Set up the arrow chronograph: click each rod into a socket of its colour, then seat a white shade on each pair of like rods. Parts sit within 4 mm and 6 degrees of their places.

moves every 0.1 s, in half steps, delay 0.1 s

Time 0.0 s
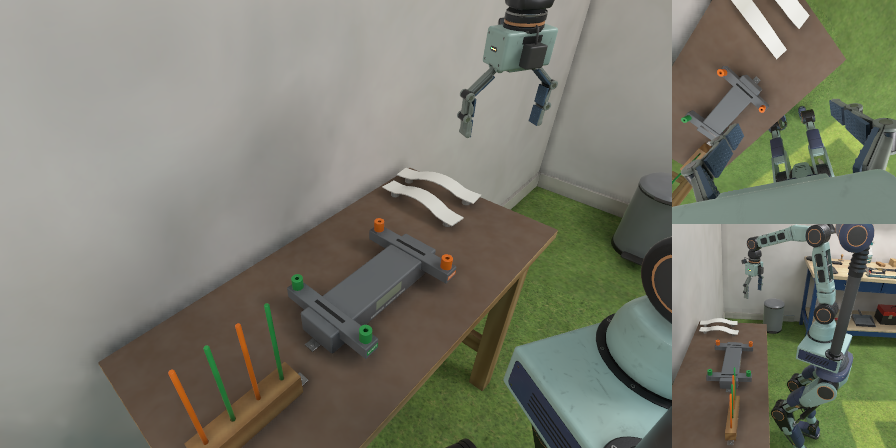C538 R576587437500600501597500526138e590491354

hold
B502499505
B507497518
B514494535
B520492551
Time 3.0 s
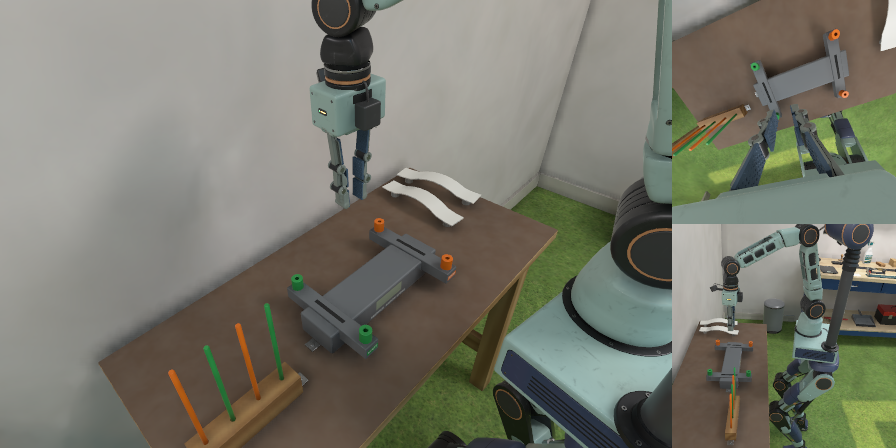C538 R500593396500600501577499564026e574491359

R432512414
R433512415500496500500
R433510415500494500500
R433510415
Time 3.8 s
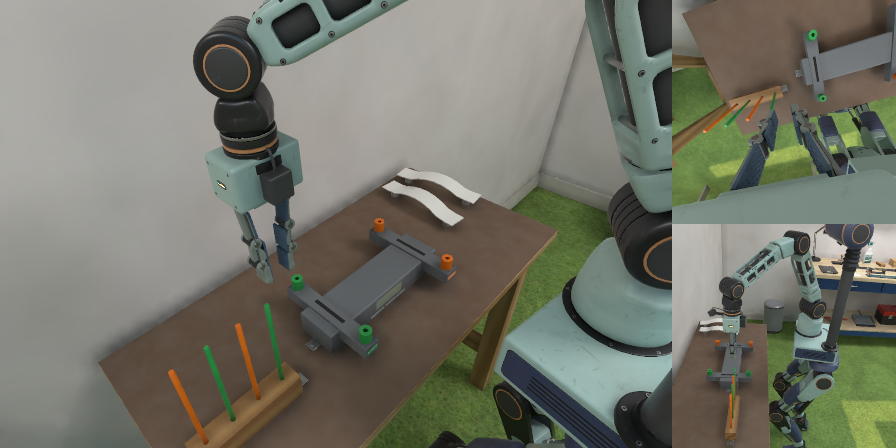C538 R472597359501600500573499569026e554497357

R488502487
hold
R499500498
hold
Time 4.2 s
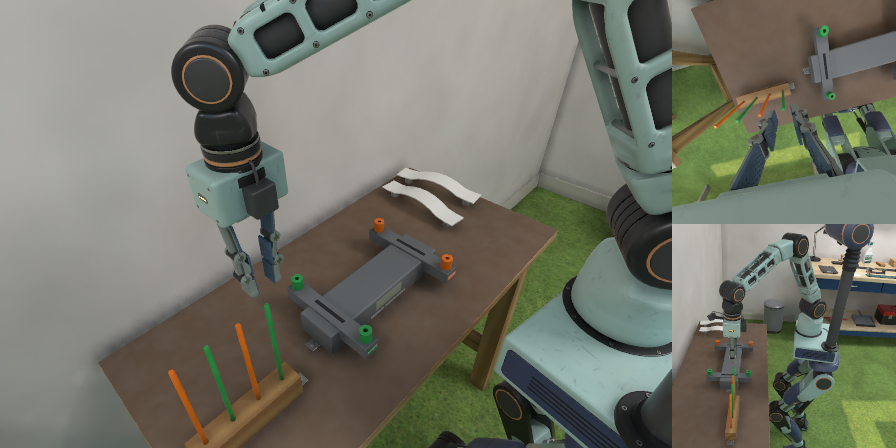C538 R469598355500600500572500569026e552499356

hold
hold
R502522496
R503542490
R503552490
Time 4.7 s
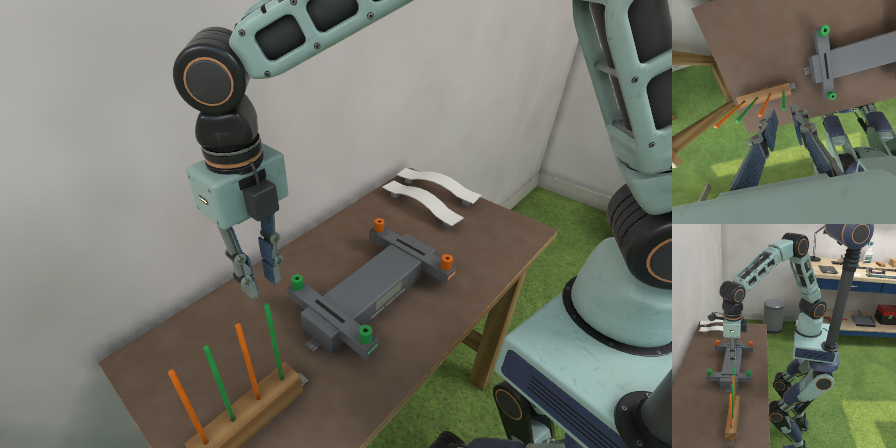C538 R469600355500600500572500569026e551499356

R501552494
R500550500
R500544500
R500528500
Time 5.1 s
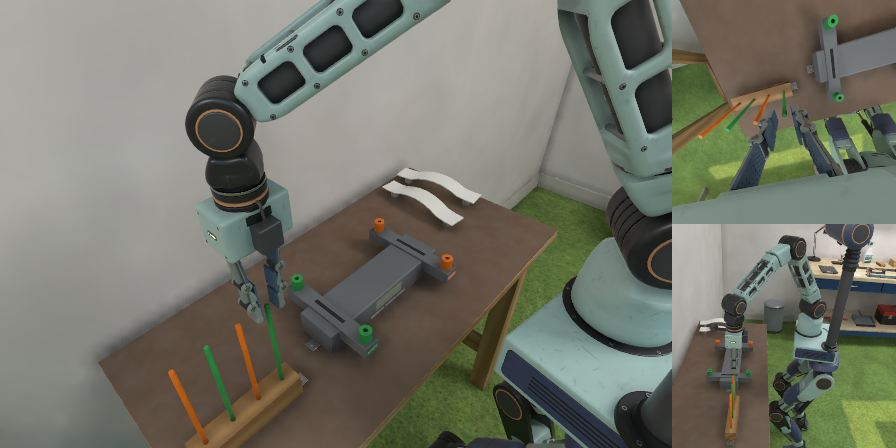C538 R469610353500600500572500569025e548501356

R500512500
R500504500
hold
R500502500
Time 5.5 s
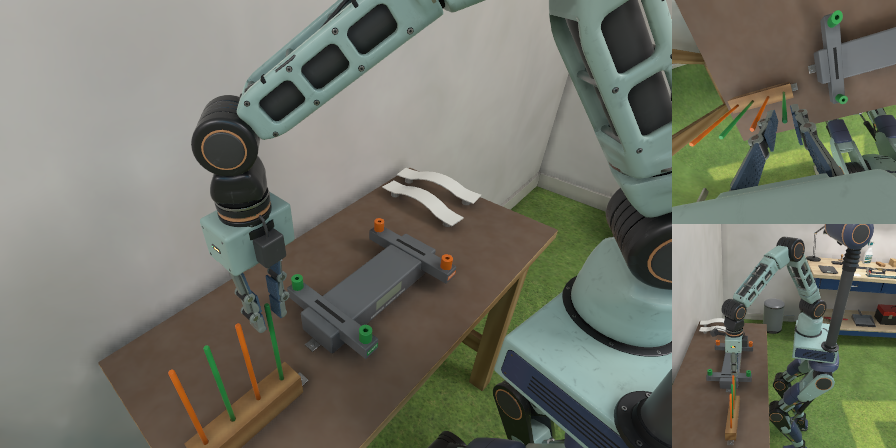C538 R469615354500600500572500569025e546502356

hold
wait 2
R502500499500500500474
hold
R500500500
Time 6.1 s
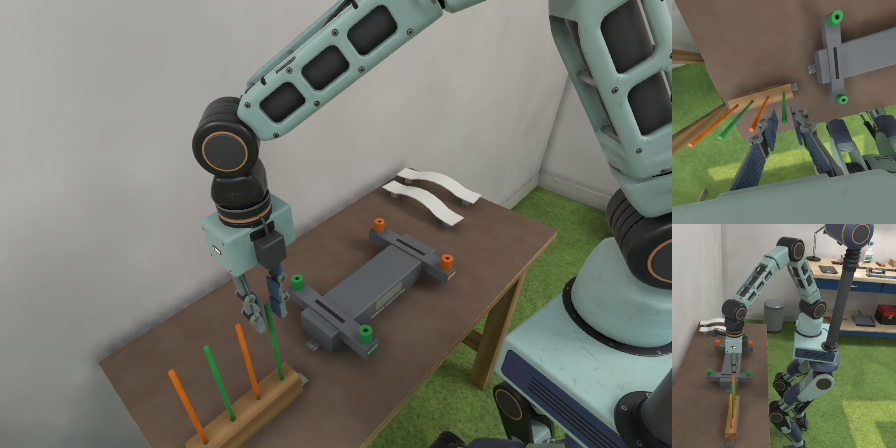C538 R469615353500600500572500569022e546502356

hold
hold
hold
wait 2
R500468500
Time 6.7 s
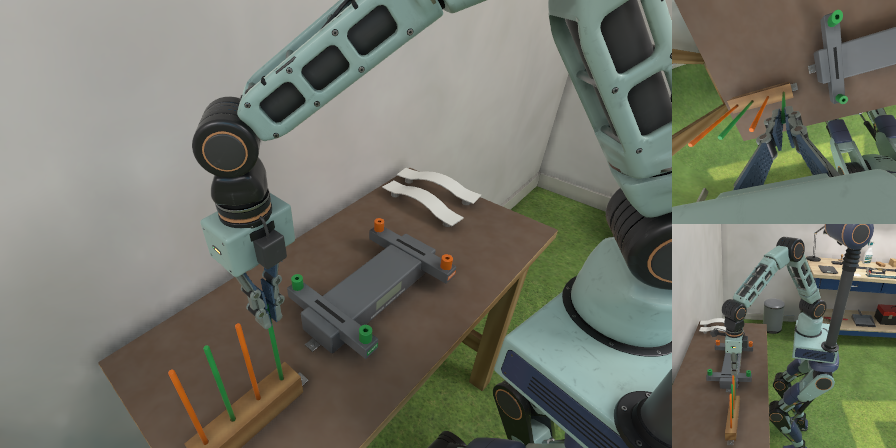C538 R469615354500600500572500569007e546502357

R500434500
R500408500
R504402502
R520404507
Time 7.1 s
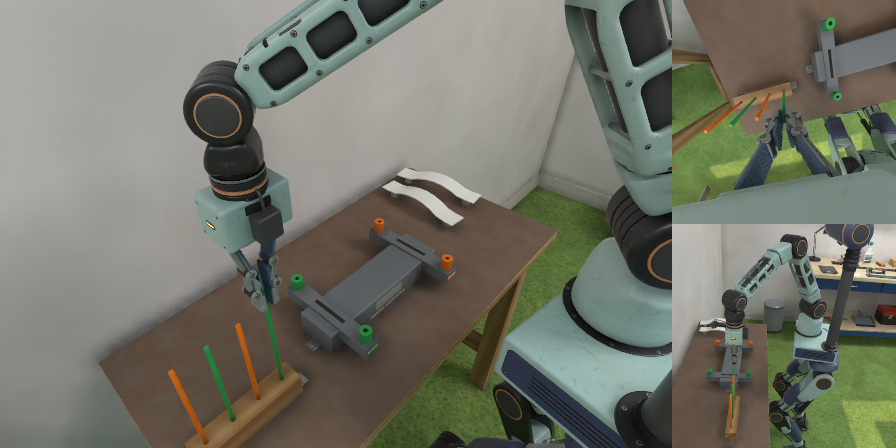C538 R469603354499600500572500569007e551499356

R542414516
R568444525
R588476532
R596496536
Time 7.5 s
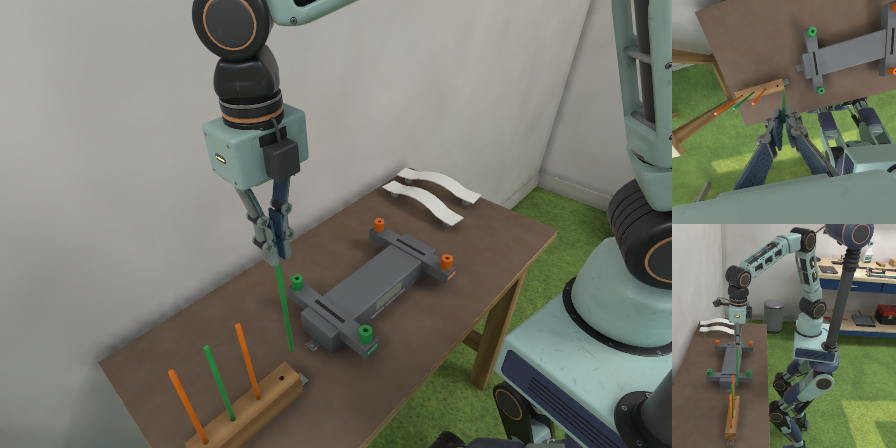C538 R478586357499600500572501569007e564493354

R593502536
R576504529
R554504520
R531502512
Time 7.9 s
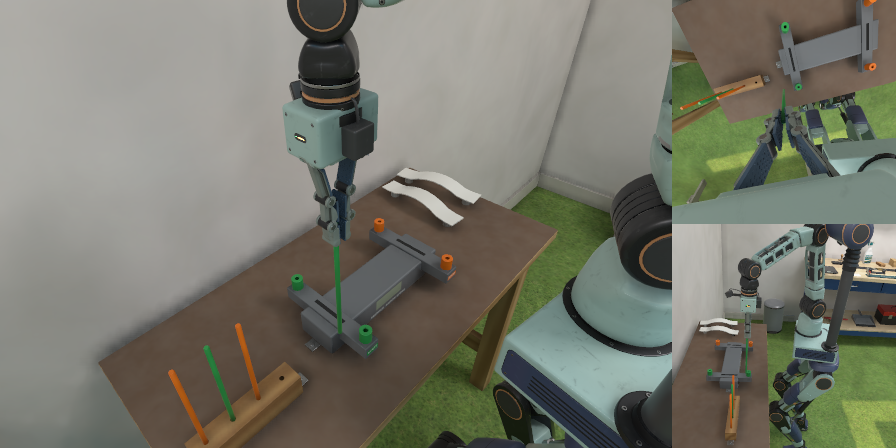C538 R497585364499600500572501569007e581489351

R515500507
hold
hold
R500500500
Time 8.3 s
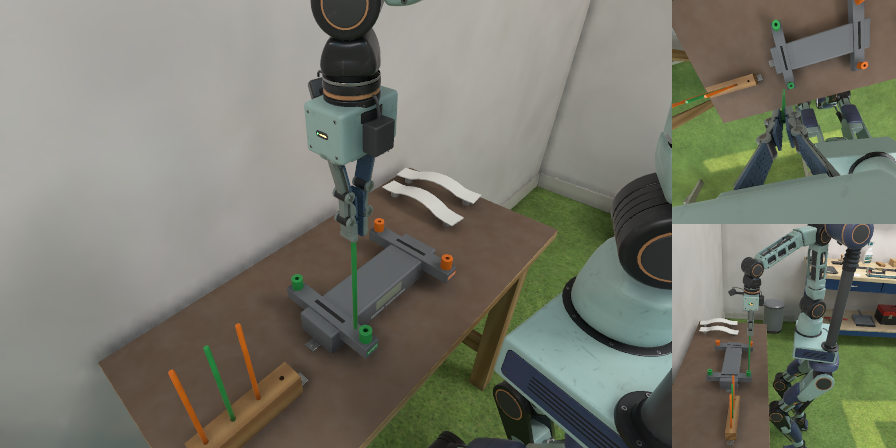C538 R502585366500600500572500569007e584488350

hold
hold
R511504512
R522512523
R523520525
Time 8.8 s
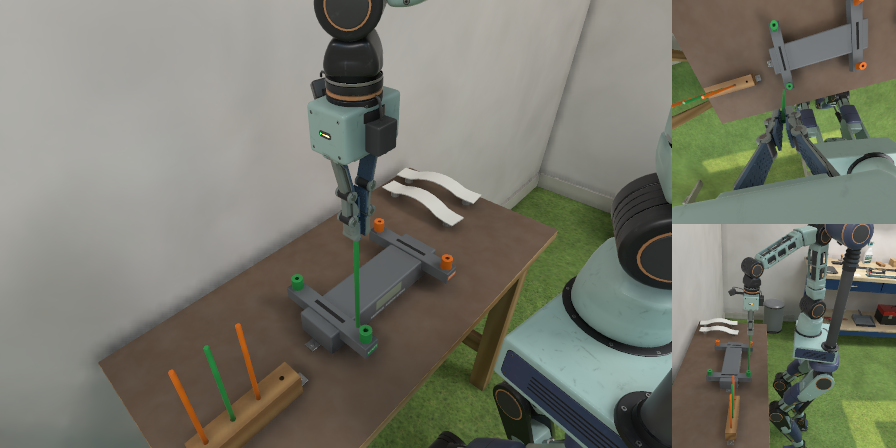C538 R503586367500600500572500569007e585488350

R516528518
R509534508
R502536503
R500538500
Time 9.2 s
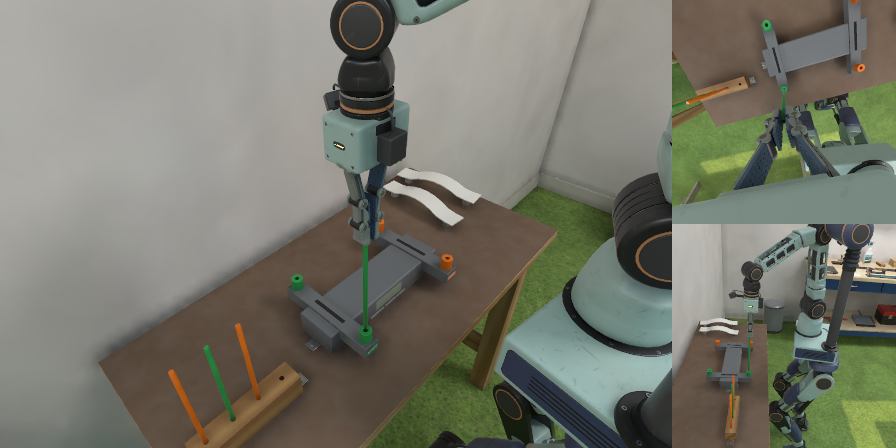C538 R507593371500600500572500569007e585488350

R500538500
R502538499
R500534500
R500520500
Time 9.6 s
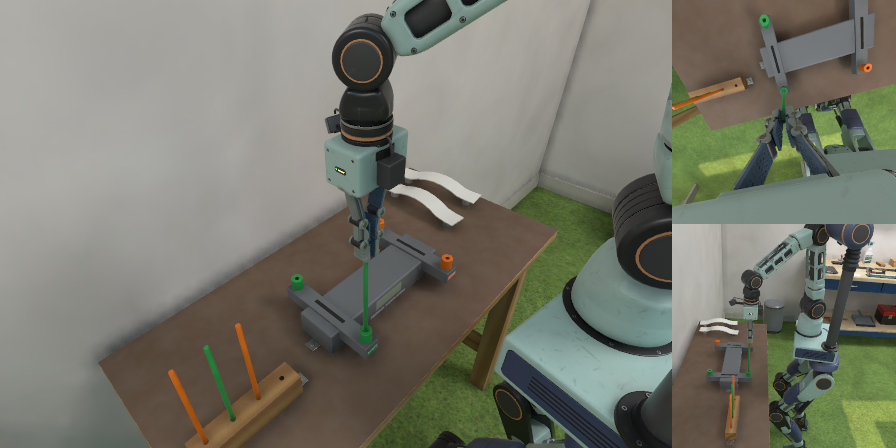C538 R506600371500600500572500569007e582488352

hold
hold
hold
R500504500
R502496499
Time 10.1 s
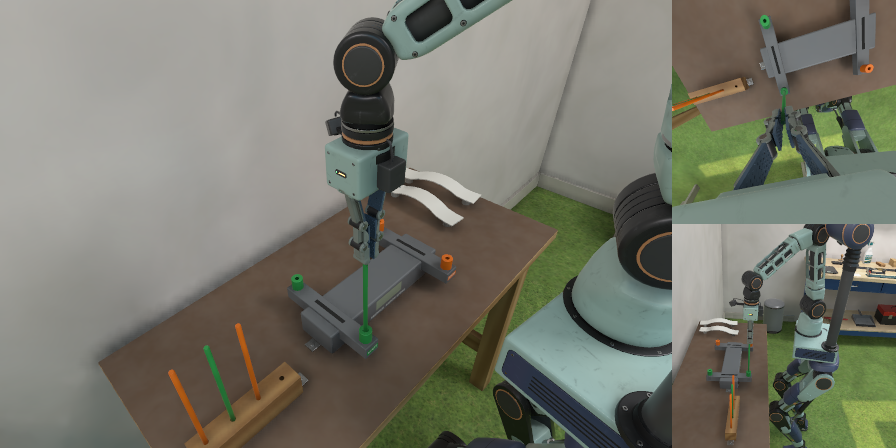C538 R506601371499600501572500569007e581488352

hold
R500494500
hold
hold
R499494498500500500519
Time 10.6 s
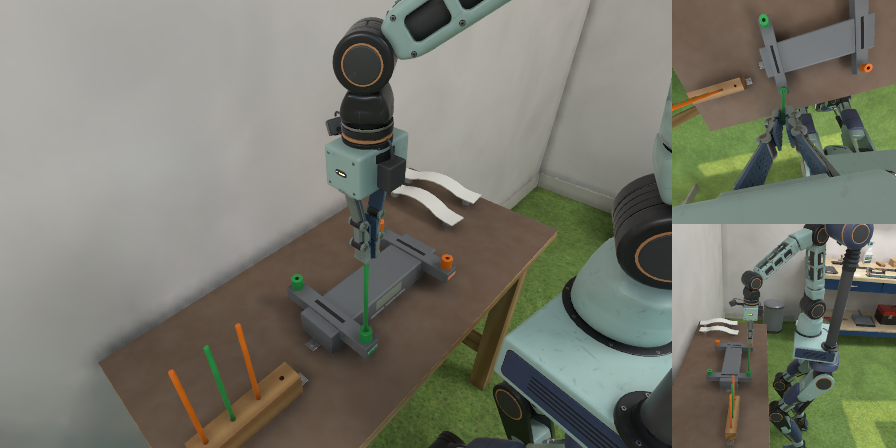C538 R507601371500600500572500569007e582489352

hold
R499496498
hold
hold
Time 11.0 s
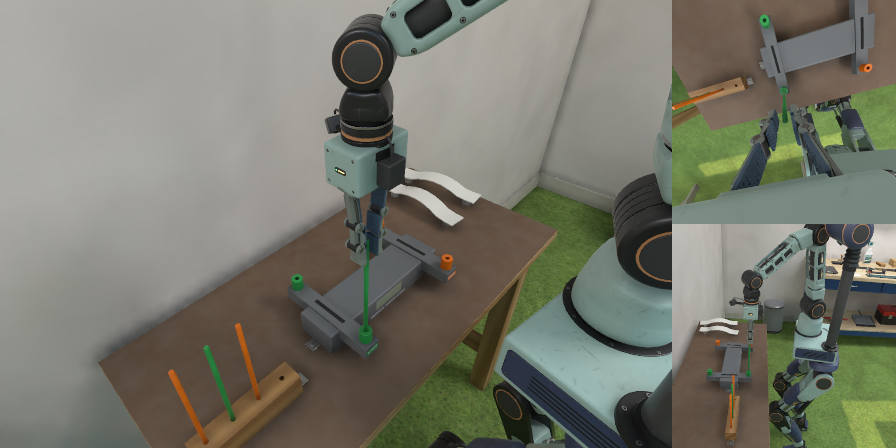C538 R506600371500600500572500569025e582488352

hold
hold
hold
R500472500
R497442500
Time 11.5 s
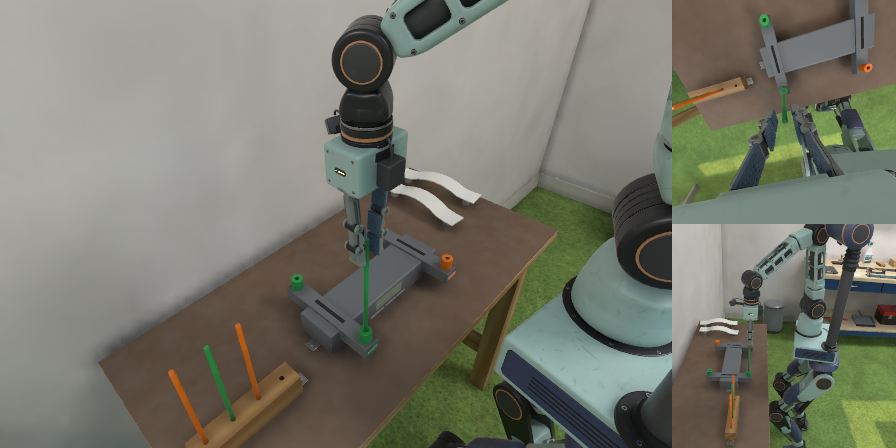C538 R507600371500600500572500569026e582488352

R492420496
R480420490
R453450473
R425490459
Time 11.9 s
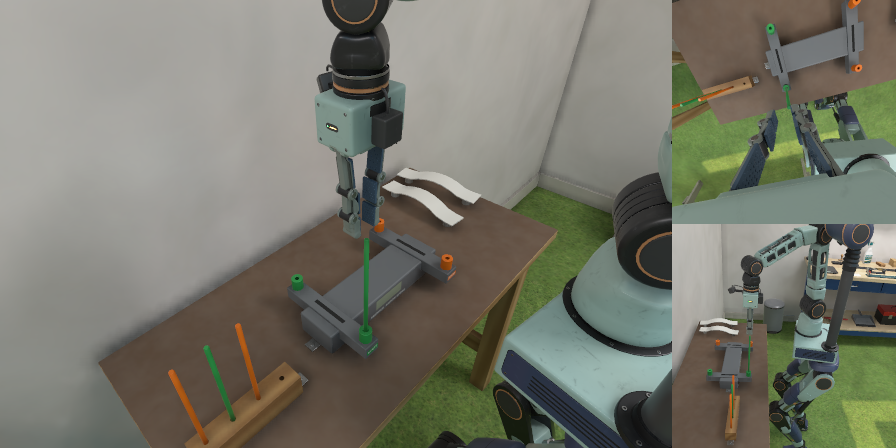C538 R503583369499600501572500569026e586488349

R413520452
R416528453
R416530453
R414532454
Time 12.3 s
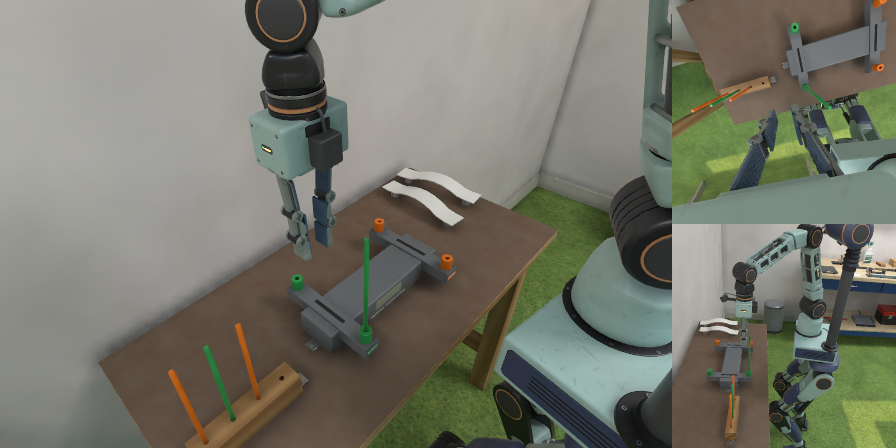C538 R485587359501600500572499569026e571491353

R414534451
R418536453
R428550459
R438564466
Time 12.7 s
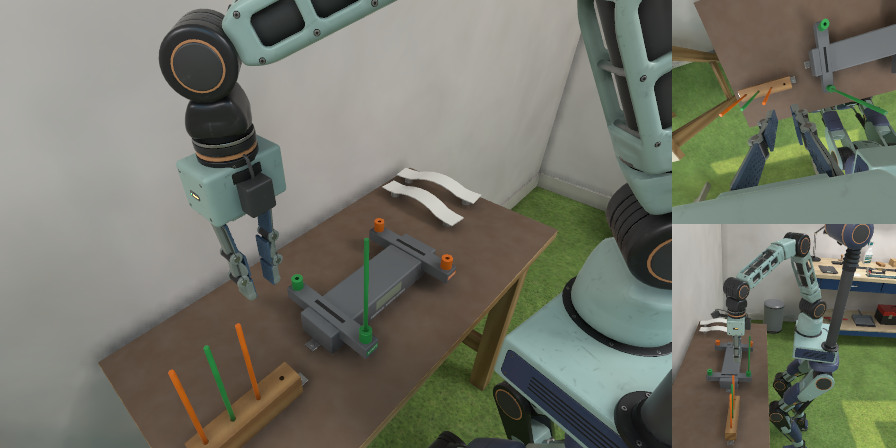C538 R467594349501600500572499569026e553498355

R460572480
R481570491
R496558498
R500546500
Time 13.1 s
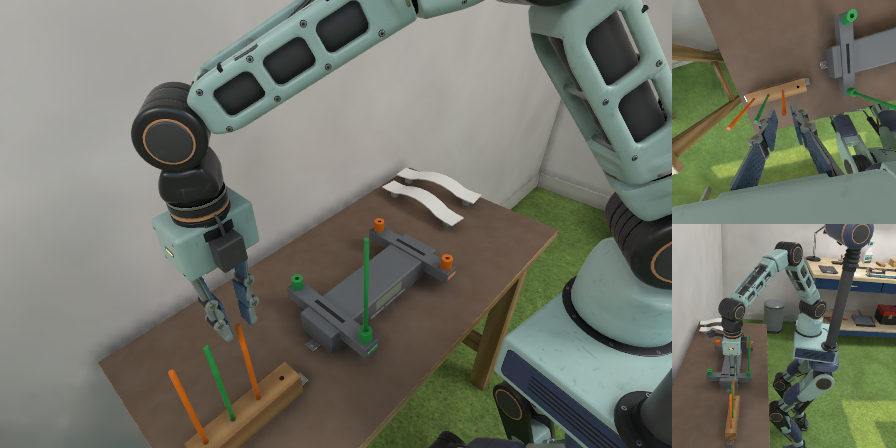C538 R460609345501600500572499569026e541505354

R501530502
R501516502
hold
R500502500
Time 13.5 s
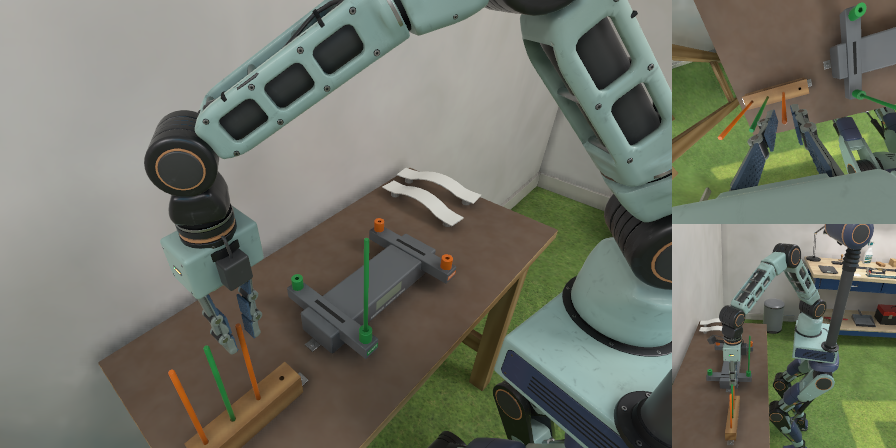C538 R460615345500600500572500569026e539507355

hold
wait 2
R500498500500500500474
hold
R500500500
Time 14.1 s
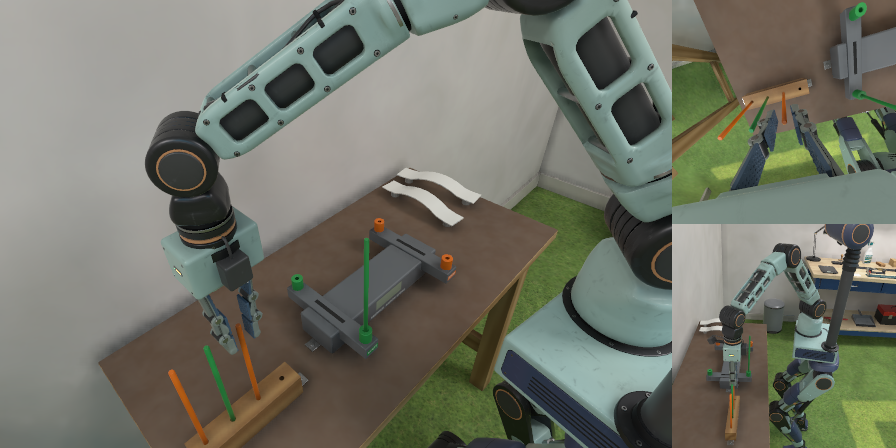C538 R460615345500600500572500569023e539507355

hold
hold
hold
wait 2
R500468500
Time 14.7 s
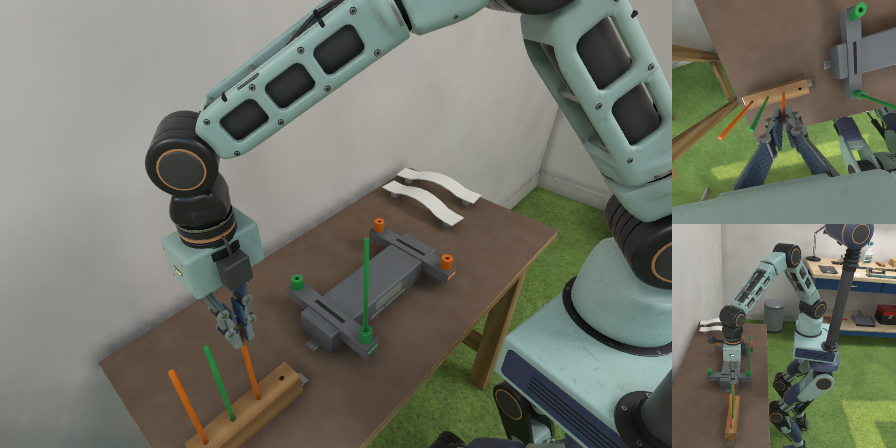C538 R460615345500600500572500569007e539507355

R500434500
R500406500
R502398503
R519400519
